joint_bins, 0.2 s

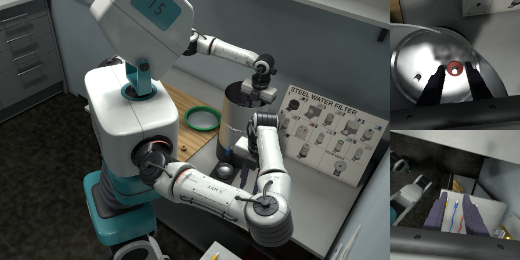R joints 129 63 -115 130 -71 88 -151, 332 -254 273, 0 0 -100, 54 -84 0, 32. L joints 99 15 -100 66 -79 86 84, 557 81 216, 0 0 -100, 55 -83 0, 43. Torso joints 383. Base. Camera -148 -803 1119, 34 67 -66, 91 -41 5

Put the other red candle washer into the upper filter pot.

128 128 128 128 128 128 128 64 137 135 132 137 132 136 134 95 128 128 128 128
